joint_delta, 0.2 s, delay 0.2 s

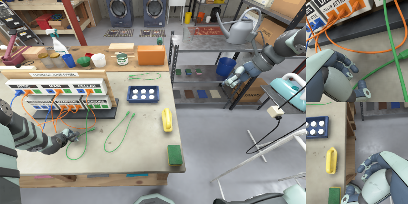R joints 167 43 4 92 34 -60 13, 461 -333 351, -19 80 -57, 59 -37 -72, 20, tips 14 17 91, 14 62 92, 5 37 62, -8 34 55. L joints 113 21 -15 103 -15 31 14, 514 367 8, 16 -24 -96, -83 -55 0, 9, tips 14 -24 90, 15 -55 91, 5 -37 62, -8 -34 55. Torso joints 825. Base. Head -8 49. Camera 132 -12 676, 65 -10 -75, -15 -99 0

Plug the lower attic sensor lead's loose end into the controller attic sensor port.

R500500500500500500500501t500500500i500500500m500500500r500500501 L487502504491499503500503t500502501i500498501m500500501r500500500 B500500500
